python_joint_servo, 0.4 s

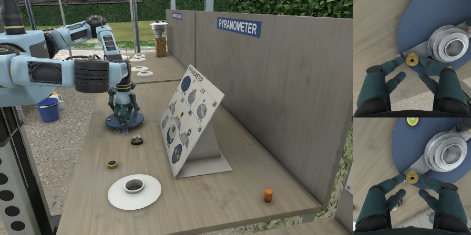R joints 86 24 -99 105 -96 81 -147, 405 -29 55, 0 0 -100, 67 75 0, 28, tips 18 -22 131, 19 22 131, -19 22 131, -19 -22 131. L joints 109 38 -124 122 -88 64 -38, 374 121 55, 0 0 -100, -47 -88 0, 29, tips 19 23 131, 19 -22 131, -19 -21 130, -19 22 131. Torso joints 721. Base. Camera 436 -1040 498, 16 90 -41, 98 -19 -3
right.servo_j([1.508, 0.419, -1.727, 1.829, -1.673, 1.410, -2.560])
right.gripper.move(0.028)
right.move_thumb(0.018, -0.022, 0.131)
right.move_index(0.019, 0.022, 0.131)
right.move_middle(-0.019, 0.022, 0.131)
right.move_ring(-0.019, -0.022, 0.131)
left.servo_j([1.907, 0.655, -2.162, 2.132, -1.538, 1.110, -0.668])
left.gripper.move(0.029)
left.move_thumb(0.019, 0.023, 0.131)
left.move_index(0.019, -0.022, 0.131)
left.move_middle(-0.019, -0.021, 0.130)
left.move_ring(-0.019, 0.022, 0.131)
torso.move(0.721)
base.move(0.000, 0.000, 0.000)

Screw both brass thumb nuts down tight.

right.servo_j([1.493, 0.442, -1.712, 1.835, -1.659, 1.397, -2.440])
right.gripper.move(0.007)
right.move_thumb(0.019, -0.016, 0.131)
right.move_index(0.019, 0.018, 0.132)
right.move_middle(-0.019, 0.018, 0.132)
right.move_ring(-0.019, -0.017, 0.131)
left.servo_j([1.912, 0.690, -2.172, 2.161, -1.583, 1.083, -0.804])
left.gripper.move(0.019)
left.move_thumb(0.019, 0.017, 0.131)
left.move_index(0.019, -0.018, 0.132)
left.move_middle(-0.019, -0.017, 0.132)
left.move_ring(-0.019, 0.017, 0.131)
